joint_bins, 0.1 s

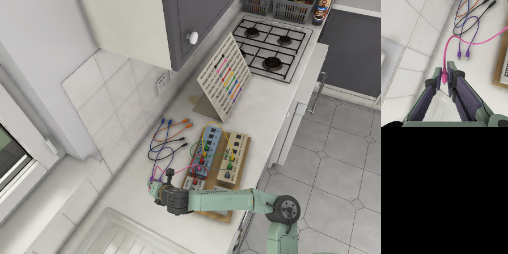R joints 85 108 -68 104 -106 77 106, 770 -307 188, 64 -38 -67, -77 -29 -57, 11. Torso joints 611. Base. Camera 407 104 1197, 25 -57 -79, -94 -33 -6

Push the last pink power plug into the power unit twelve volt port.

127 128 128 128 128 128 128 0 128 118 121 128
